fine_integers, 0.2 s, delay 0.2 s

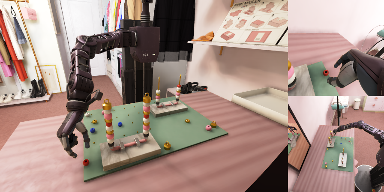R 629 -477 51, 34 24 -91, 57 -82 0, 18, tips 13 18 105, 13 61 106, 5 36 62, -8 34 55, -18 33 50. Base. Camera 992 -435 370, -83 38 -41, 41 91 1
62921,-47694,5102,-28187,-8760,-6150,1778,1271,1820,10477,1308,6087,10562,519,3629,6181,-831,3363,5540,-1798,3279,4987,0,0,0

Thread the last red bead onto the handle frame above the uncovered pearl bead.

64434,-47245,3370,-28190,-8759,-6147,1811,1272,1829,10477,1310,6117,10560,517,3606,6184,-835,3355,5541,-1735,3280,4937,-8,3,1
